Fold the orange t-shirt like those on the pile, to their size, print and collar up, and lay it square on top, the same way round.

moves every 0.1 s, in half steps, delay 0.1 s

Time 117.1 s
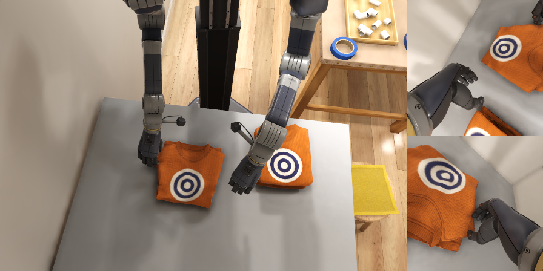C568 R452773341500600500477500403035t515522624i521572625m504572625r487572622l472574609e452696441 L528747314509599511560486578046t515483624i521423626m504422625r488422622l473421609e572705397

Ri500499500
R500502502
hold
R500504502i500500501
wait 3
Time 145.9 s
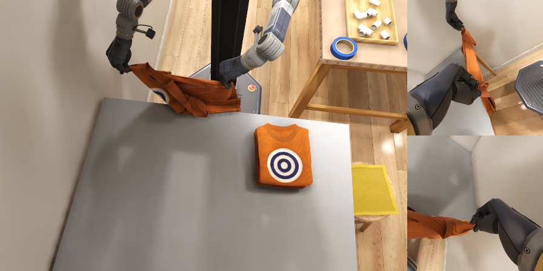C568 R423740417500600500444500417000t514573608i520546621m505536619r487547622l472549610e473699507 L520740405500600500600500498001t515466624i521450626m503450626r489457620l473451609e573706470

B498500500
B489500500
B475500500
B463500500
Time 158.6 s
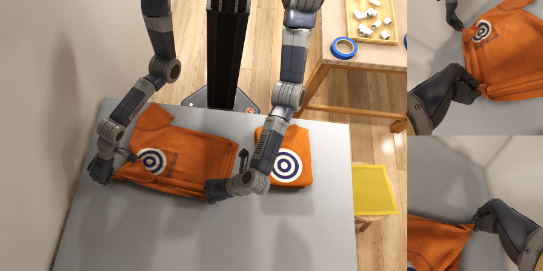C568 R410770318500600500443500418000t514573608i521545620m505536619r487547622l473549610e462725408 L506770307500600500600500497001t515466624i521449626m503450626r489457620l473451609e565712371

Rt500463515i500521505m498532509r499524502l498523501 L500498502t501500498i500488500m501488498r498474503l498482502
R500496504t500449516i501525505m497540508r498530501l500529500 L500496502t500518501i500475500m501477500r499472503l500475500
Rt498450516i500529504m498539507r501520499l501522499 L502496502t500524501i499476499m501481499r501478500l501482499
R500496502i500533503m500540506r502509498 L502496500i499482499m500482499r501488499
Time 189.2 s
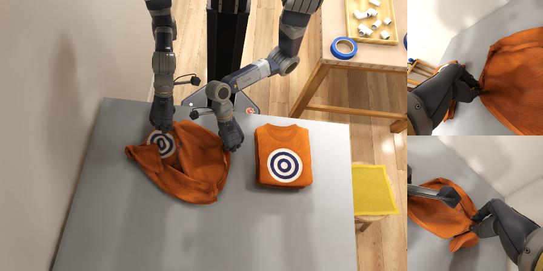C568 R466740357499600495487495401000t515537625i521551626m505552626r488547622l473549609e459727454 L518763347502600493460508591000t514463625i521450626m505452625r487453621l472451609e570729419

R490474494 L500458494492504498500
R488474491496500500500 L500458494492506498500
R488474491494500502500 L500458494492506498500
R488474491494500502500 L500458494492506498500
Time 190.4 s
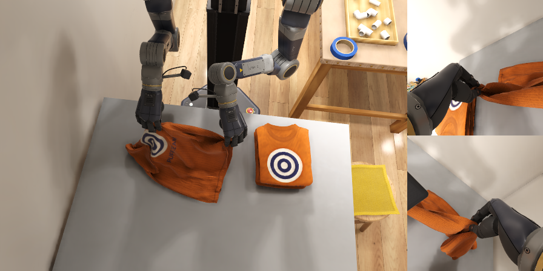C568 R458724349497598482487482403000t515537625i521551626m506552626r488547622l473549609e462729442 L517736340505596474474526593000t514463625i521450626m505452625r487453621l472451609e568729414

R492474490494500502500 L498460490492506498500
R492474490494500502500 L498462490492508498500
R493474488494500502500 L501460488492508498500
R495474488494500500500 L501460486492506498500
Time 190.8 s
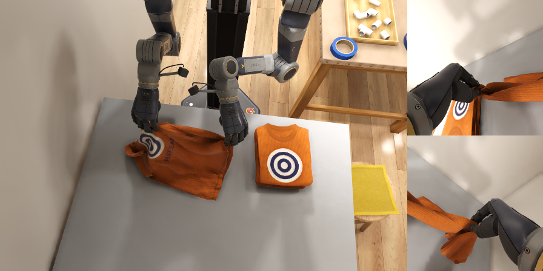C568 R456718346497597477487477404000t515537625i521551626m506552626r488547622l473549609e463729437 L517727337505595468480532593000t514463625i521450626m505452625r487453621l472451609e567729410

R495474488494500500500 L499460486492506498500
R492474490494500502500 L499462486492506498500
R494474490 L499462484492506500500
R496476490496500500500 L501464484492504500500
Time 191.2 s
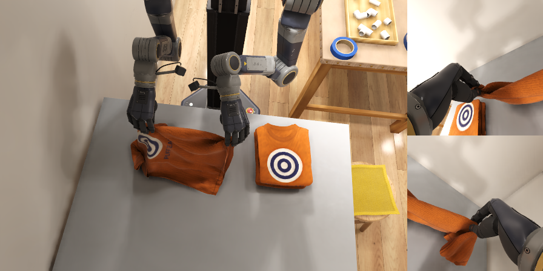C568 R455712343496596473487473405000t515537625i521551626m506552626r488547622l473549609e464729430 L517718333505593463485538591000t514462625i521450626m505452625r487453621l472451609e566728405

R496478490494500500500 L501466486494504498500
R496480492 L499470488494506498500
R496480492496500502500 L499472488494506498500
R496484492496500502500 L500476490494504500500
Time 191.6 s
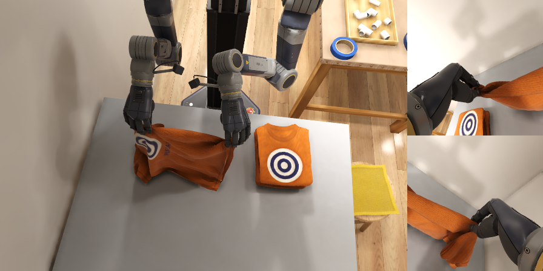C568 R454708340496595470487470406000t515537625i521551626m506552626r488547622l473549609e464729425 L516711330505591458489542590000t514462625i521450626m505452625r487453621l472451609e564727400

R498486494496500500500 L500478492494502500500
R498486496496500500500 L500482492496502498500
R498488496 L500484494496504498500
R500490496498500500500 L500488496
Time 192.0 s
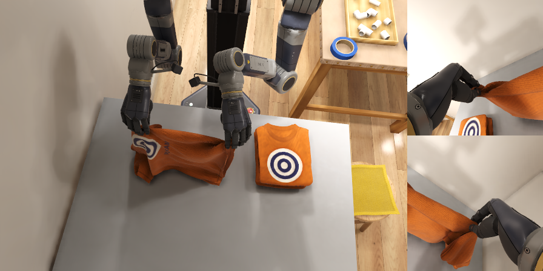C568 R453705338496594467488467406000t515537625i521551626m506552626r488547622l473549609e464729422 L516706327505589455492545589000t514462624i521450626m505452625r487453621l472451609e564726398

L500490496498502500500
R500496500498500502500
R500496500 L502496500498500500500
R502496502
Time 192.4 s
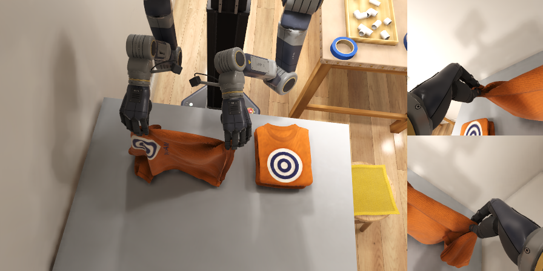C568 R453704338495594466488466407000t515537625i521551626m506552626r488547622l473549609e464728421 L516705326504588454493547588000t514462624i521450626m505452625r487453621l472451609e564726397

hold
hold
hold
hold
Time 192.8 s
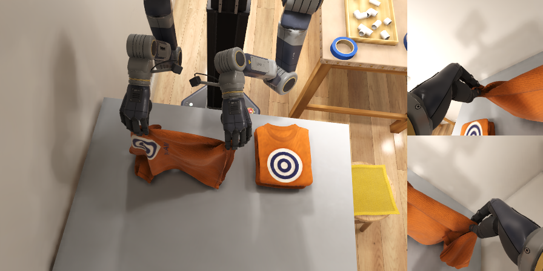C568 R453704338495594466488466407000t515537625i521551626m506552626r488547622l473549609e464728421 L516705326504588453493547588000t514462624i521450626m505452625r487453621l472451609e564726397

hold
hold
L500498502
hold
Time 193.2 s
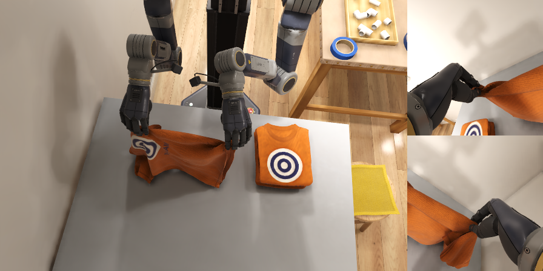C568 R453704338495594466488466407000t515537625i521551626m506552626r488547622l473549609e464728421 L516705326504588453493547588000t514462624i521450626m505452625r487453621l472451609e564726397

hold
hold
hold
hold
R500500504 L502500504
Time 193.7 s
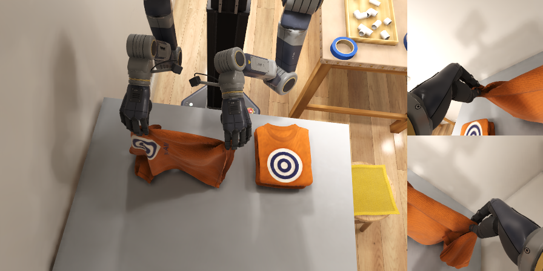C568 R453704338495594466488466407000t515537625i521551626m506552626r488547622l473549609e464728421 L516704326504588453493547588000t514462624i521450626m505452625r487453621l472451609e564726397

R502502506 L502500506
R502504508502500498500 L502500508502500500500
R501506512 L502502510
R501510516504500500500 L501504514502498500500e504500498
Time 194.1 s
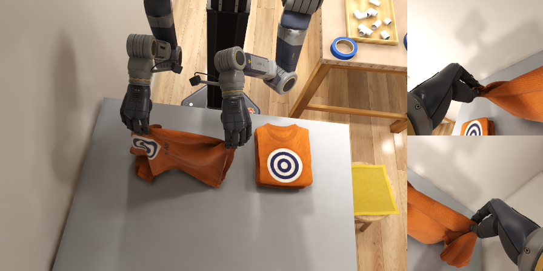C568 R453705339496594467487467406000t515537625i521551626m506552626r488547622l473549609e464729423 L516705327505589454493546588000t514462624i521450626m505452625r487453621l472451609e564726397

R503512518504500500500 L503506518504498502500
R505516522504500500500 L503506518
R505520526506500498500 L503508520504498500500
R505522528506500498500 L503510524504498500500
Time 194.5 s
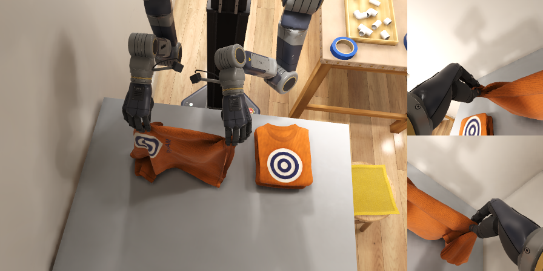C568 R454709344496596471487471405000t515537625i521551626m506552626r488547622l473549609e464729429 L517707331504590457491544590000t514462624i521450626m505452625r487453621l472451609e564726399

R505526528506500500500 L503512526506498500500
R507530532508500500500 L505514530506498500500
R506532534508500498500 L505516530506498500500
R507532532508500498500 L505518530506498502500
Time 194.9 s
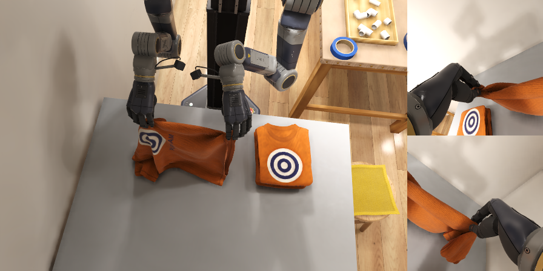C568 R455716350497597476487476404000t515537625i521551626m506552626r488547622l473549609e463729439 L517710337505592461490540591000t514462624i521450626m505452625r487453621l472451609e565727403

R507534530508500498500 L505518530506498502500
R507536530510500498500 L505518530506496500500
R507536530510500498500 L505518528506496500500
R507536528508500500500 L505520526506498500500
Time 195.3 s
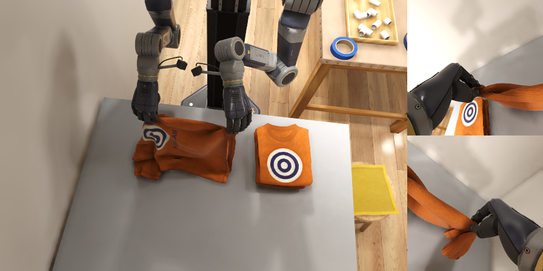C568 R456724357498599483487483402000t515537625i521551626m506552626r488547622l473549609e462728450 L518715343505594465487535593000t514462624i521450626m505452625r487453621l472451609e566729408

R507538526508500500500 L505520526506498500500
R507538524510500498500 L503520528508498502500
R507538524510500498500 L503520528508496502500
R507540524508500498500 L505522526506496500500
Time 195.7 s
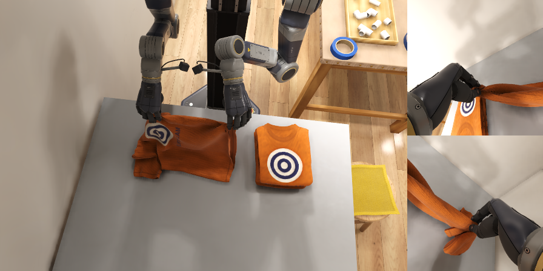C568 R458732363499600490487490401000t515537625i521551626m506552626r488547622l473549609e461725459 L519719349504595470485530594000t514462624i521450626m505452625r487453621l472451609e568729413

R507540522508500498500 L505524524506498500500
R509540522508500498500 L503524524506498502500
R509542522508500500500 L505524524506498502500
R507542522508500500500 L505524524506498500500
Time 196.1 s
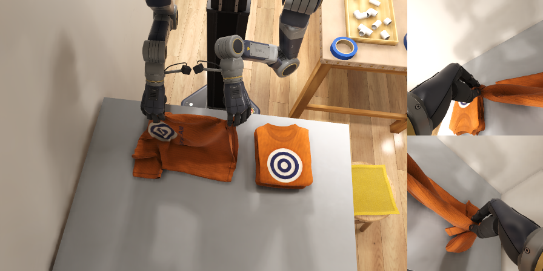C568 R459742368500600496486496401000t515537625i521551626m506552626r488547622l473549609e460722467 L520725355504597475483526595000t514462624i521450626m505452625r487453621l472451609e570729420

R509542520508500498500e489488522 L505524524506496500500
R509540516508500498500e489490518 L503524522506496500500
R507538514508500498500 L503524518506498500500
R507534512506500500500 L501520516
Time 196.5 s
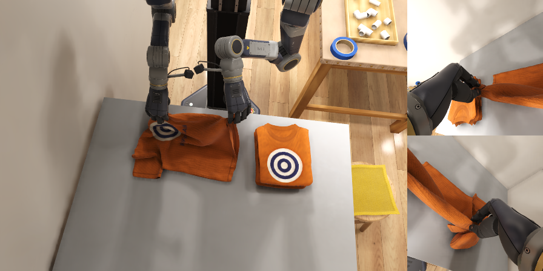C568 R461751371501600503487503401000t515537625i521551626m505552626r488547622l473549609e458719471 L520731359504598479481521596000t514462624i521450626m505452625r487453621l472451609e572729425

R505530512506500500500 L503518516504498502500
R506526510 L503516514
R506522508504500498500 L502514510504498500500
R504518506504500498500 L502510508
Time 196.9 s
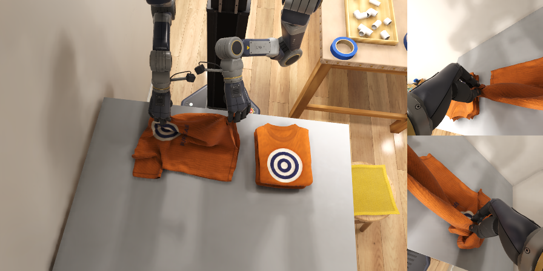C568 R462757374501600507487507401000t515537625i521551626m505552626r488547622l473549609e458718473 L521735362504598482479518596000t514462624i521450626m505452625r487453621l472451609e573729429

R502512504504500500500 L502508506502500500500
R502508502 L502506504
R504504502
R502502502 L502500502
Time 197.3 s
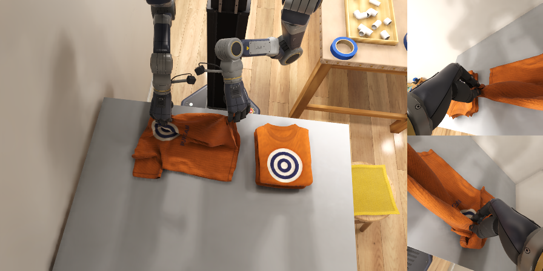C568 R463760374501600508487508401000t515537625i521551626m505552625r488547622l473549609e458718472 L521736363504598483479517596000t514462624i521450626m505452625r487453621l472451609e574728430

hold
hold
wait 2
Rt506544474i497474487m500487493
R500496502t504530485i498487493m499497496r499508501l498506501
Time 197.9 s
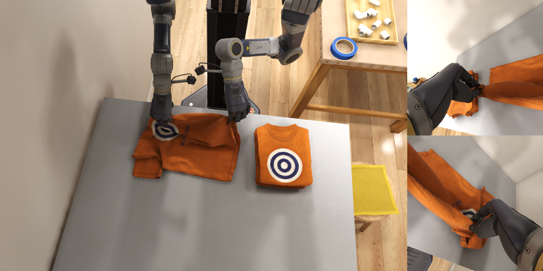C568 R463760374501600508487508401000t515537625i521551626m504551625r488547622l473549609e458718473 L521736363504598483479517596000t514462624i521450626m505452625r487453621l472451609e574728430

Rt501501497i500510501m500513500r499522502l498520501
R502496500t500480500i500522499m501524501r500526500l500528500
R502496500t500474501i501521499m501524501r501517499l501521499
R500494502t500478502i501517499m501515500r501509498
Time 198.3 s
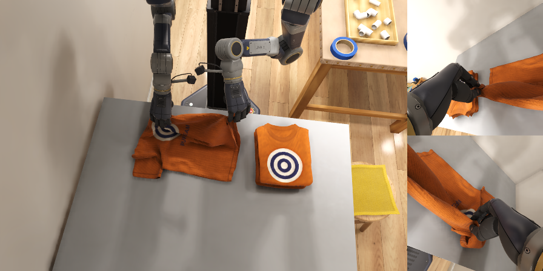C568 R463759374501600508487509401030t515525624i521570626m503571625r487572622l472575610e458719472 L521736363504598483479517596000t514462624i521450626m505452625r487453621l472451609e574728430

R500494502t500492501i500506500m501505500r500505499l501504499
hold
R502496500t500501500 L500500502
hold
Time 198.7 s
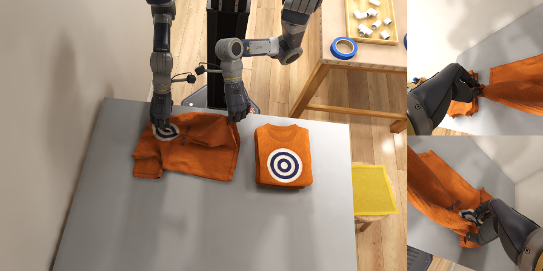C568 R463758374501600508487508401044t515517625i521576626m504576625r487576621l473579609e458719472 L521736363504598483479517596000t514462624i521450626m505452625r487453621l472451609e574728430

R500496502
R500496502
R500496502
R502496500
